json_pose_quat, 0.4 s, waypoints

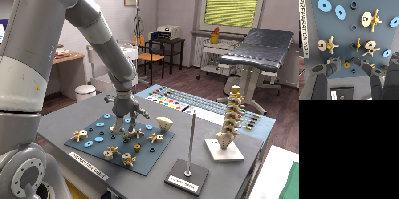R 482 282 877, 6 3 -100, 91 41 6, 24, tips 0 -25 176, 30 122 159, 0 23 178, -30 124 157. Base. Camera 111 -409 1405, 52 74 -43, 82 -57 1
{"arm": {"position": [0.482, 0.282, 0.877], "rotation": [0.016, 0.544, 0.839, 0.028], "gripper": 0.024, "thumb": [0.000, -0.025, 0.176], "index": [0.030, 0.122, 0.159], "middle": [0.000, 0.023, 0.178], "ring": [-0.030, 0.124, 0.157]}, "base": [0.000, 0.000, 0.000]}

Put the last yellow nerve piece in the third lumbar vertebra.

{"arm": {"position": [0.501, 0.324, 0.861], "rotation": [0.021, 0.734, 0.678, 0.021], "gripper": 0.025, "index": [0.030, 0.125, 0.156]}}
